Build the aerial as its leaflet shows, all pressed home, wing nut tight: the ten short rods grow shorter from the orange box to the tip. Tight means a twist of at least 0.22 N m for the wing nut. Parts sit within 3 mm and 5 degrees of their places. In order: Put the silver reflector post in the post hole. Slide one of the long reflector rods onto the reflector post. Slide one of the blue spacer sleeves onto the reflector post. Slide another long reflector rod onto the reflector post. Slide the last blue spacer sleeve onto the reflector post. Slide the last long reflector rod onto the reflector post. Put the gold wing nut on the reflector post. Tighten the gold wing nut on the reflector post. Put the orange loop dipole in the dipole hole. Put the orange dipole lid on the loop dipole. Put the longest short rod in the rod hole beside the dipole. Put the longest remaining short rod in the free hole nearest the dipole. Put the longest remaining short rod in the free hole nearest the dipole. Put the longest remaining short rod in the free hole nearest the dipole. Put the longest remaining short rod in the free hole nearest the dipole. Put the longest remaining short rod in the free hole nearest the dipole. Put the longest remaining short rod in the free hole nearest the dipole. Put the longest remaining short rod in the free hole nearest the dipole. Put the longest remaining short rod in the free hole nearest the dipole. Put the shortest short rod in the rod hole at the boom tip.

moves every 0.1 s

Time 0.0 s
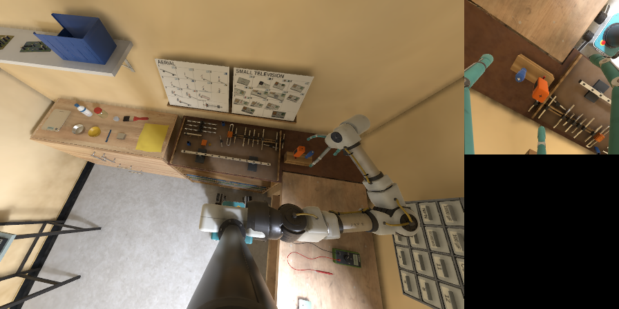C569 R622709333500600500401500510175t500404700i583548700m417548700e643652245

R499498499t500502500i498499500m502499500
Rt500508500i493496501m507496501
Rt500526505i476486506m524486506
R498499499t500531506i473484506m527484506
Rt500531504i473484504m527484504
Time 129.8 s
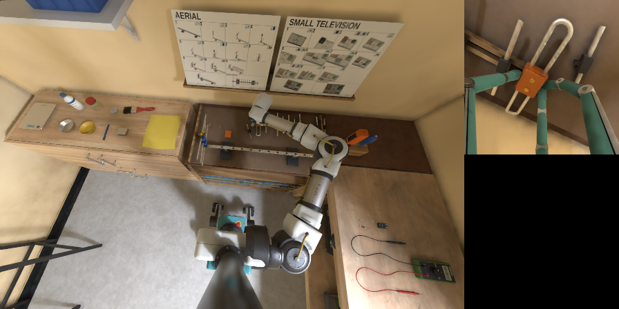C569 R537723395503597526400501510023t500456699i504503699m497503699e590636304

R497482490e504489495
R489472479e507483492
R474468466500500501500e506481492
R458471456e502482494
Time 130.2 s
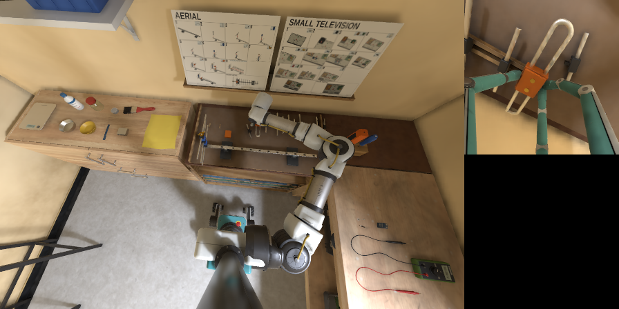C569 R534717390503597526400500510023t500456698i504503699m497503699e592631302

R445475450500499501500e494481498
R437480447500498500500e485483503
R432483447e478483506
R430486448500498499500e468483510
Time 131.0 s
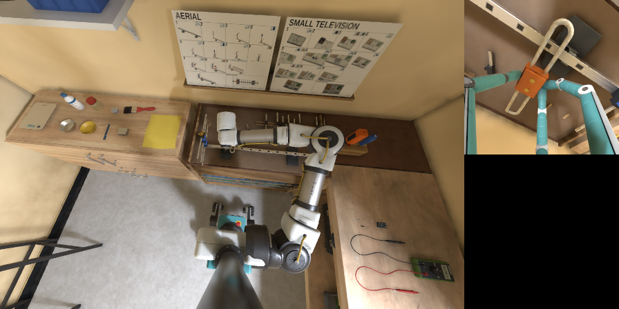C569 R494707359503596527400501507023t500456698i504503699m497503699e573618307

R447504465499503501500
R464505476
R481503486
hold
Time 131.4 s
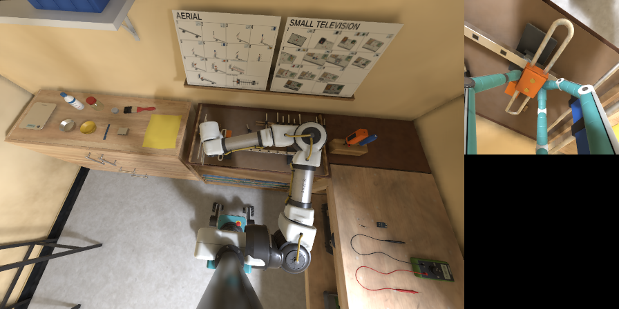C569 R478709347504596526401501510023t500456698i504503699m497503699e563619310

R498499498500500501500
hold
hold
R500505498e501500500
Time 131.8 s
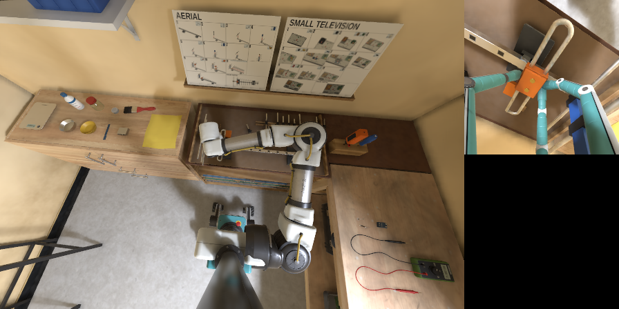C569 R477709347503596526401500510023t500456698i504503699m497503699e563619310

R500512498501501500500
R500516498
R499514499
hold
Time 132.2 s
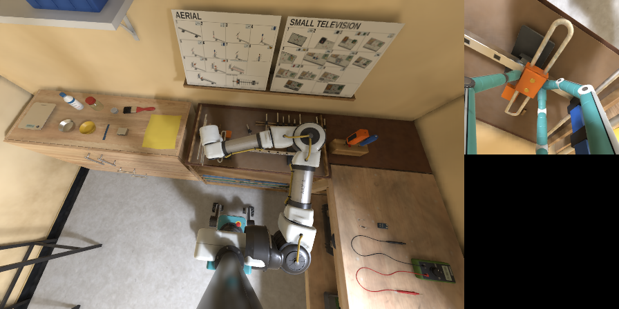C569 R477712346503596527401500511023t500456698i504503699m497503699e562619309

hold
R499501498
hold
hold
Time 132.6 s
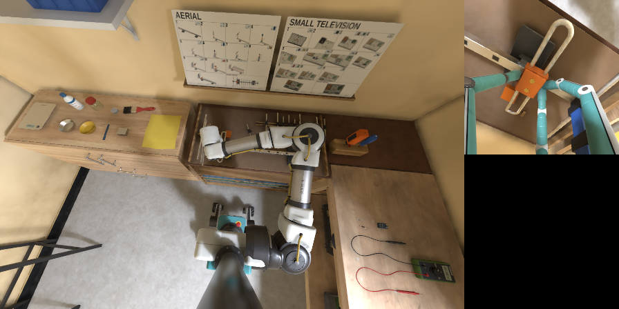C569 R477713346503596527401500511023t500456698i504503699m497503699e562620310

R499505498t500542489i454473468m546472467
R499510498t500548486i449469461m552469460
R499515498i448469460m553469459
R499518498t500548486
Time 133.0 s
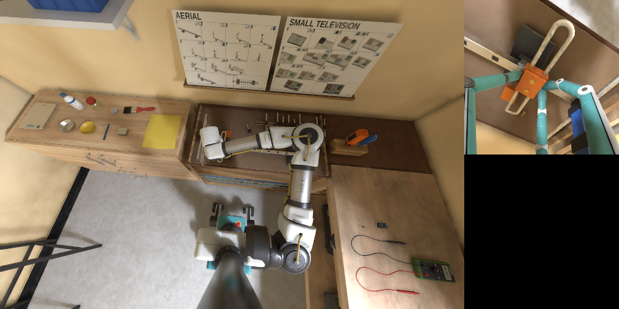C569 R477714347503596528401500511022t500457698i503503698m497503699e562620311

R499518499
R499515499t500548485
R499504499
R499495499t500549486
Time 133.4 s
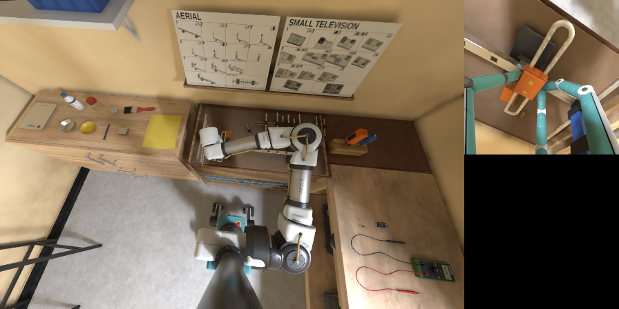C569 R477715347504596528401501511022t500456697i502503697m496502699e561621312

R499493499
hold
R499494498m553469458
hold
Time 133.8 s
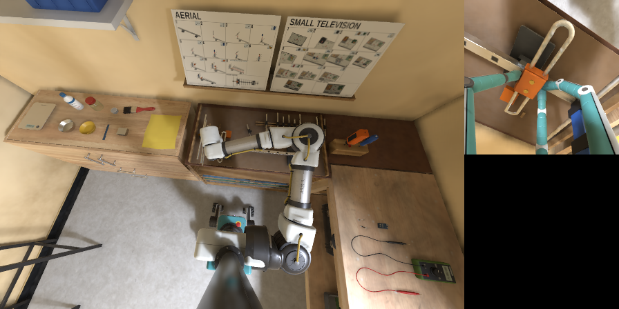C569 R477714346503596527401500511022t500457697i502503698m496503699e562620310

hold
Rt500479500i505501501m496502500
Rt500470499
Rt500470499i505502501
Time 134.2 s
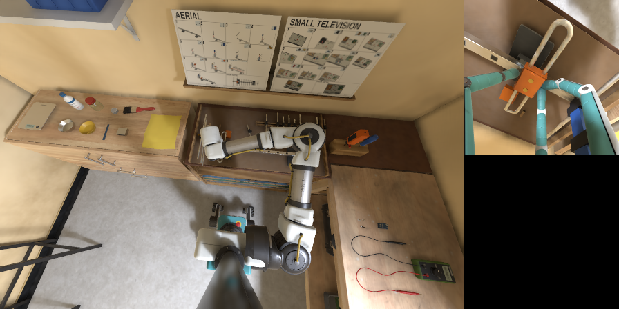C569 R477713346502596527401499511035t500441698i505503699m494503699e563620310

Rt500487500
Rt500507502
Rt500513502
Rt500511501i500500501
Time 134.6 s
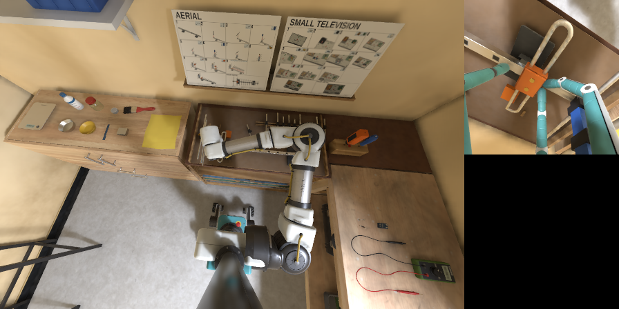C569 R477713346503596527401500511044t500433698i507505699m493505699e563620310

R499500499
Rt500502500i500499501
Ri500499500
hold
Ri500500499
Ri500499498
R498498499
R495489497
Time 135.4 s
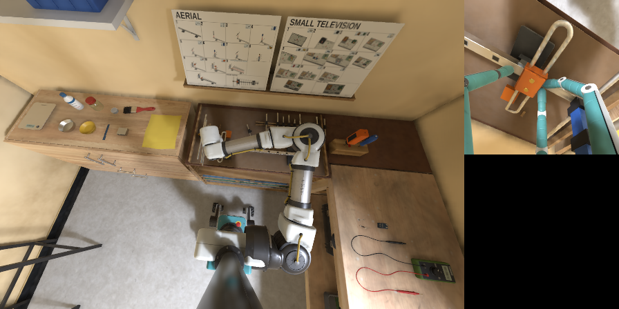C569 R477713346503596527401500511039t500441699i507504699m493505699e562620310

R491480496500501500500i500499501e495488497
R494475503499509502500i500500501
R502477513498519504500t500499500
R513480526496530507500t500498500
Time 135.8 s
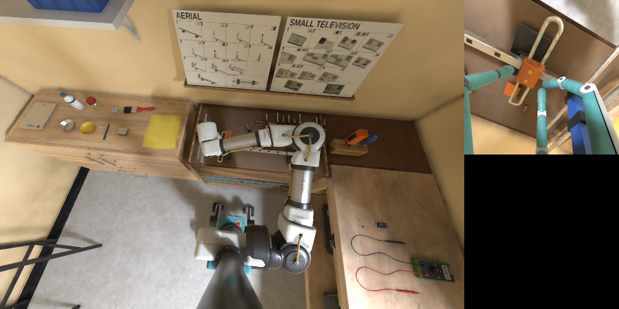C569 R476706347503597526402498519039t500441699i508504699m493505699e561617309

R522484534494537508500t500497500
R527489539493541508500e512505500
R529496539492542508500e509507501
R530505539492542507500
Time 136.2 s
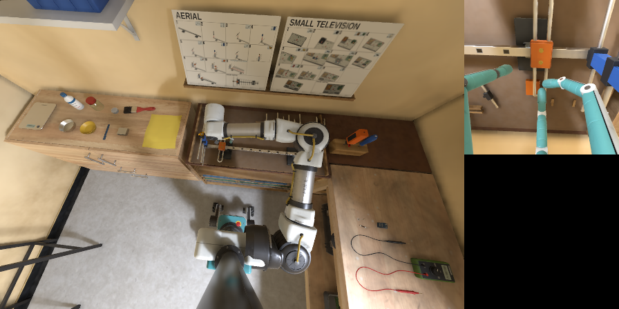C569 R484703359504599516421493561041t500438699i508504699m493505699e564618309

R529513538492542506500
R527519537493543505500
R523523535494543504500e494520507
R518525533495544504500e489520508
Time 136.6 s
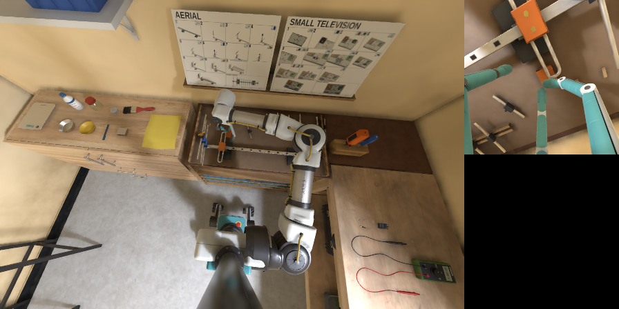C569 R494708370502600505461496592041t500438699i508504699m493505699e564623310

R513526531496543503500
R508523525497537502500
R504518519499528501500
R502510511500517501500
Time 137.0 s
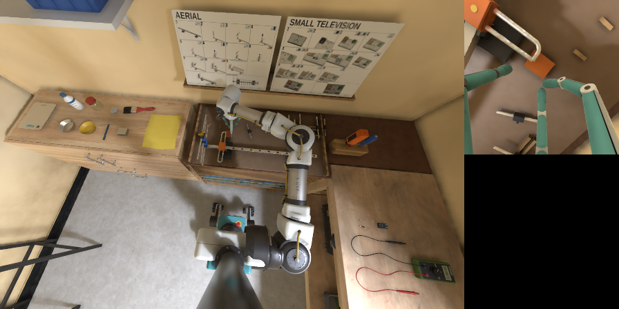C569 R497717379500600500505500600041t500438699i508504699m493505699e560630313

hold
hold
R499499499
hold
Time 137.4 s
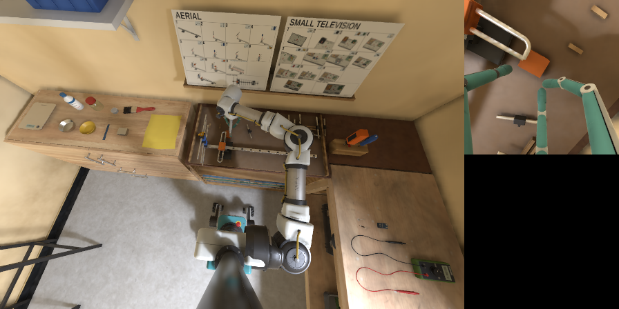C569 R498718381500600500512500599041t500438699i508504699m493505699e559631313

hold
hold
R493508499
R486518499
R482525500
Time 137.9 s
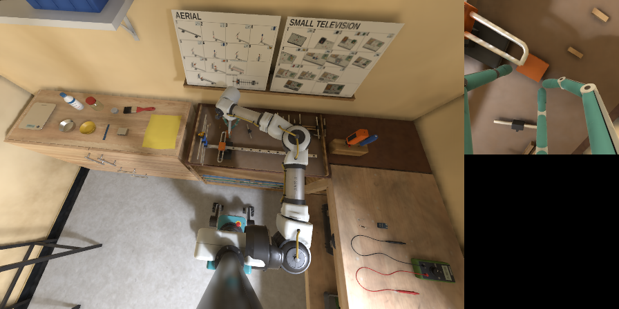C569 R495722381500600500512500599041t500438699i508504699m493505699e558632314

R484523500e482514505
R489514500
hold
hold
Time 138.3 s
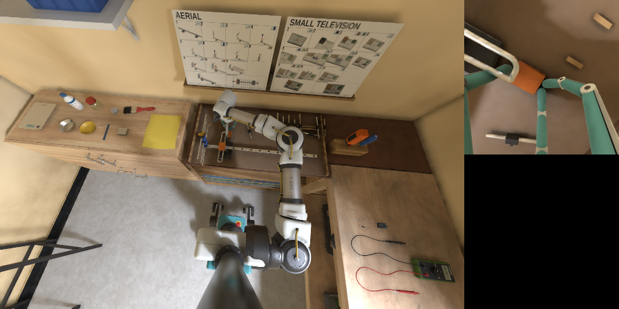C569 R492727382500600500511500599041t500438699i508504699m493505699e554636315

Rt500499501
R499500499
R499500499500500499500t500504500i498499500m501499500
Ri496498500m503498500
Rt500505500i496498500
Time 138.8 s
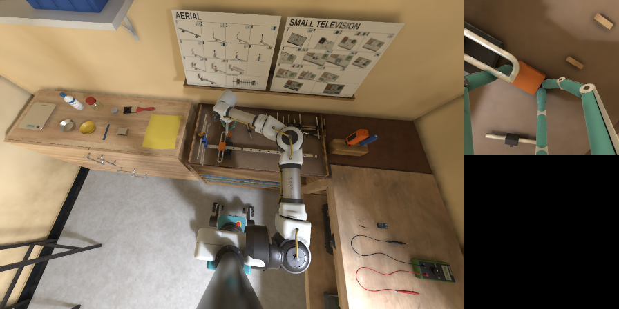C569 R492727381500600500511500599037t500440699i506503699m494504699e554636315

Rt500506500i496498500m503498500
R500497499m504498500
R504489498i495497498m505497498
R510480496t500514500i483490492m516491492
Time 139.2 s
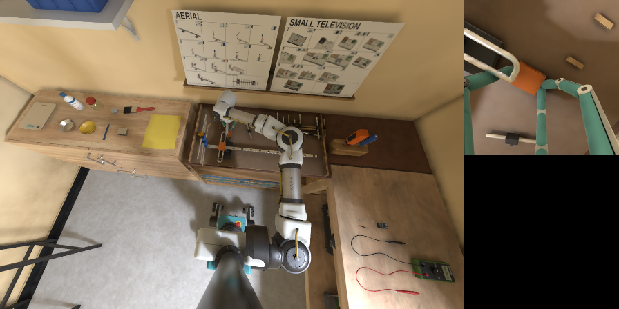C569 R492726381500600500511500599034t500443699i505503700m495503700e554635315

R515469487501499500500t500524498i473484485m526485485
R515462476501497501500t500527497i469483482m529483483
R508454462500497500500t500528497i468482482m530483483e531468487
R496452450499499499500t500527497e521464486
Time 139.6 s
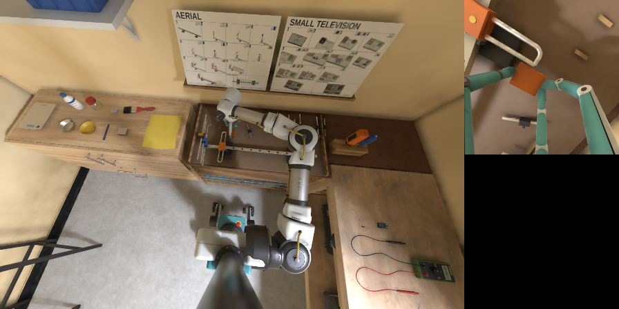C569 R497715375499600501509499600030t500445699i503502699m496502699e564627312

R478459443e505465488
R464472443499502498500
R460487453500501499500m530482483
R465498465501501501500
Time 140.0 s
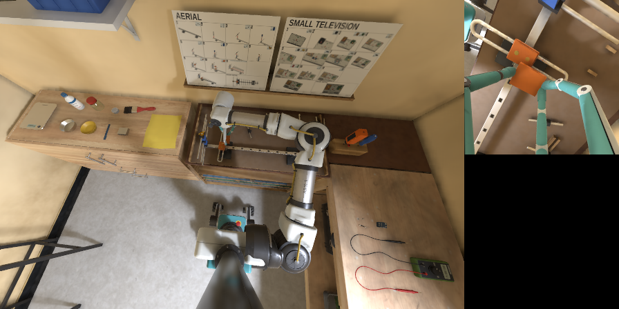C569 R488705358501600501510499600029t500445699i503502699m496502699e564617309

R478501481
R490501491501500501500
hold
hold
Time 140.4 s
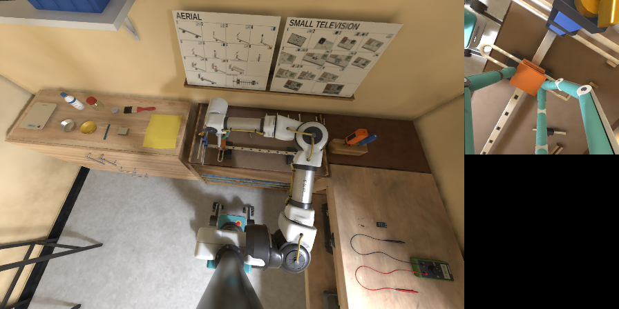C569 R483705353500600502510498599029t500445699i503502699m496502699e563616309

R499499499
R499500499500500501500
R500504499499500503500
R500510499498500505500
R501513500
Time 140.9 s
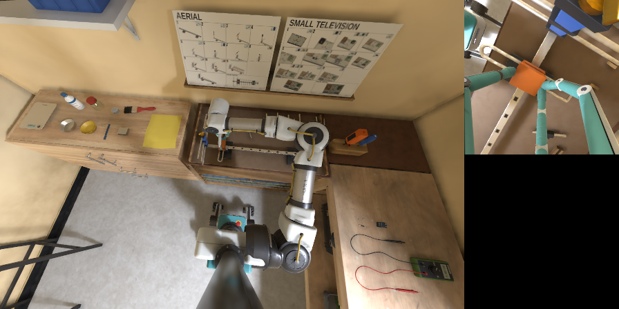C569 R483707353498600501510499599029t500445699i503502699m496502699e565618309

R500513500499500503500
R499509499
hold
hold
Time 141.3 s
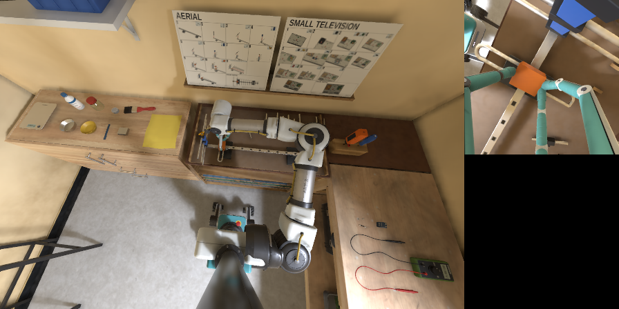C569 R483710353495600500510500599029t500446699i503503699m496502699e566621310

hold
R499506499t500540493i456474470m543475471
R499511499t500550489i447469459m552470461e498504502
R499515499t500552487i446468457m553469459
R499518499t500551488
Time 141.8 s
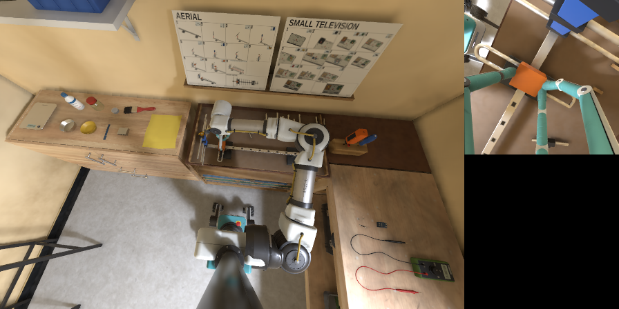C569 R483710354494600500510500599028t500447698i503503699m497503698e566620310

R499518500
R499516499i446468458
R499507499
R499497498
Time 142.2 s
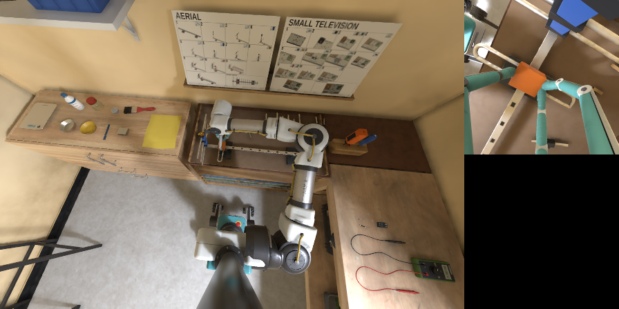C569 R482710354494600500510500599028t500446698i503502698m497502698e565621311

R499496498
R499496498
hold
hold
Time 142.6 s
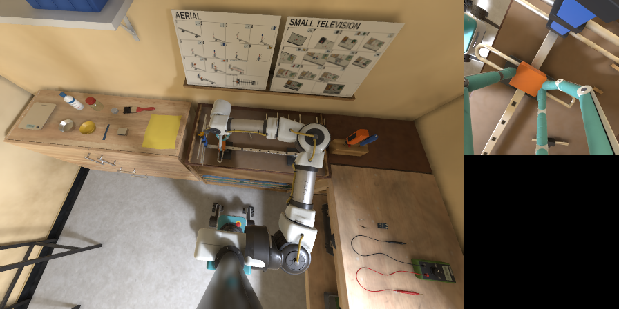C569 R483709352495600500510501599028t500447698i503503699m497503698e566619309

hold
Rt500513499i471482483m526484485
Rt500485500i505501500m495501501
Rt500480499m496502501
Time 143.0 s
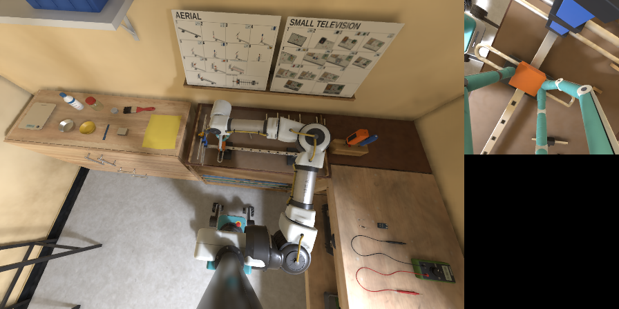C569 R483709352495600501510500599031t500443698i504502699m496502699e566619309

Rt500479499
Rt500497500i502501501m498501501
Rt500510501i502501501m498500501
Rt500513501i503500501m498500501
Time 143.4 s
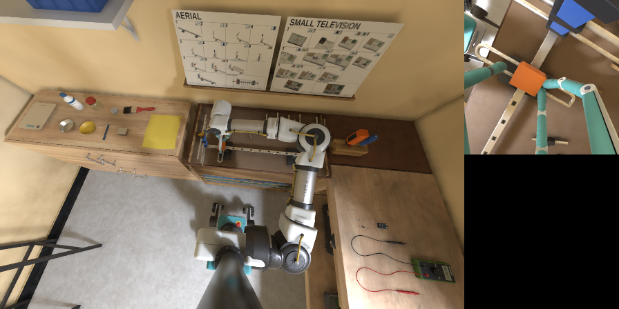C569 R483709352495600500510500600045t500431698i508505700m493505700e566619309

Rt500508500i502500500m499500500
Ri500499500
Rm500499499
Ri499499500
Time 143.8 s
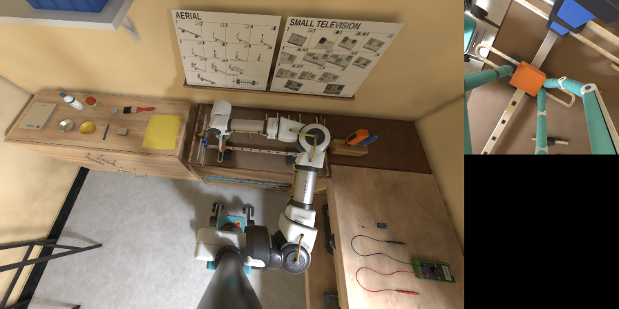C569 R483709352495600500510500600041t500439698i509505700m492505700e566619309

Ri498499499
R499499499i497499499
R499498499i497498499m501499501
R499491499i497498499m502499501
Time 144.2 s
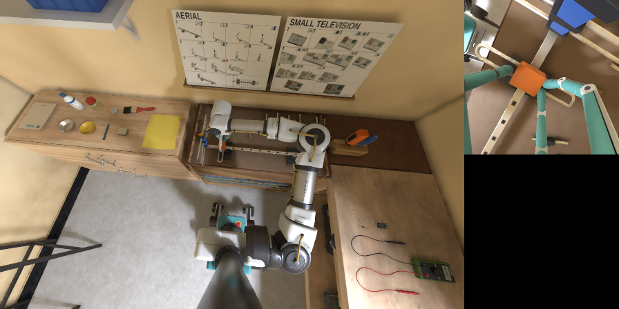C569 R483709352495600500510500599040t500439698i507505700m492505699e566619309

R499484497500500499500i498498499m501499501
R498485486500500497500i499498499m501500500e495488497
R496492475500500495500t500500501i501499500m500500499
R495503474t500499501i502501501
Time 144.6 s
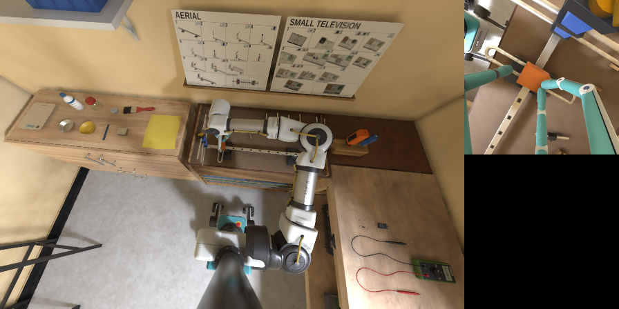C569 R483705348497600500510500600038t500439698i506503699m493504700e565615307

R496506484t500499501
Rt500499501m499500500
hold
R499499499500500500500i501501500
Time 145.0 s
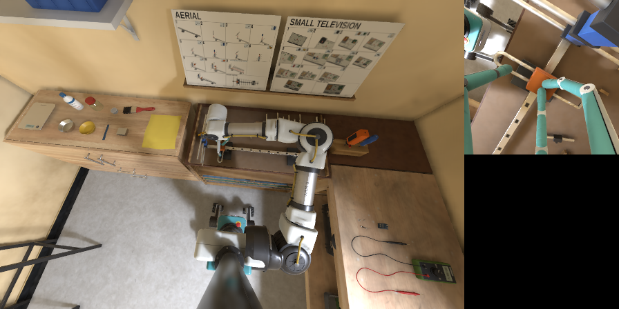C569 R482706345499600501510499600040t500438699i507504699m493504699e564614307

Ri501502501m498501501
Ri502502501
Rm497501501
hold
Ri501500500
R499499499i501499500m499500501
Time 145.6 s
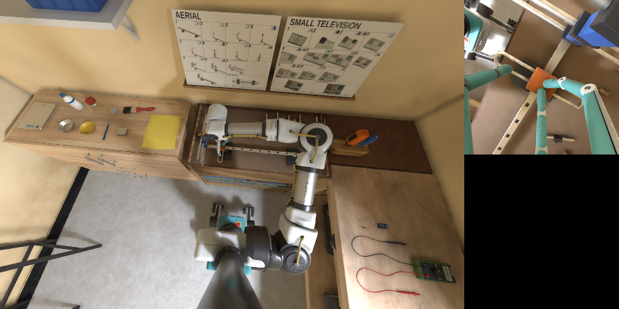C569 R482706345499600501510500600042t500438699i508505700m492505700e565614307

R500498498500501499500i500499499
Ri499499500m501500500
Ri499500500
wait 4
R499498498
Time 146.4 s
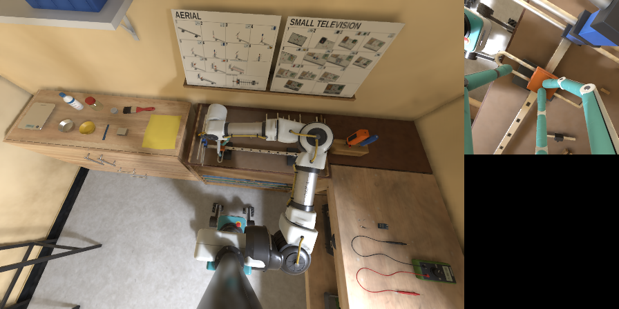C569 R482705344500600500511500599041t500438699i508504700m492505700e564614307

hold
hold
hold
hold
R499506499
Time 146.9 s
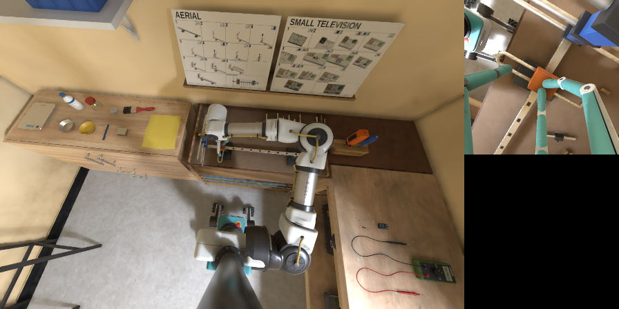C569 R482705344500600500511500599041t500438699i508504700m492505700e565614307

R499513499
R499519499
R499523499499500500500
R499523498i501503502m501502502
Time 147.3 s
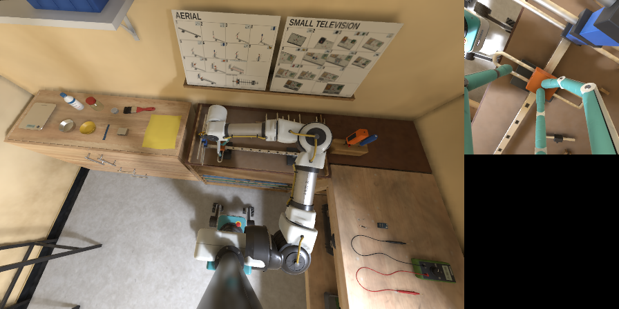C569 R482707346500600502511498599040t500438699i507502698m492503698e564615309

R499520498i501506504m502504504
R499513497i500508505m504506504
R499506497i498509505m508506504
R499501498i497510504m509507503
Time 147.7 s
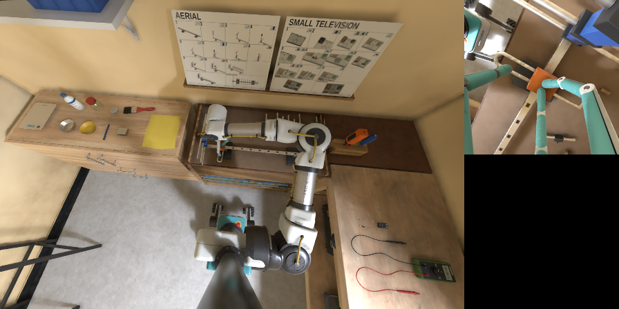C569 R482706346500600501511499599040t500438699i507504700m492504700e564616309

R499496498
R499496499i501500499m499499499
Ri503496497m494497497
Ri502495497m495496497
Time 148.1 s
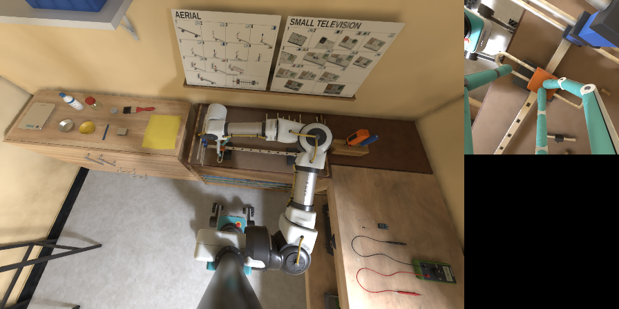C569 R482705344500600500511500599040t500438699i507505700m493504699e564615307

Ri500499500m499500500
hold
hold
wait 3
R500500499
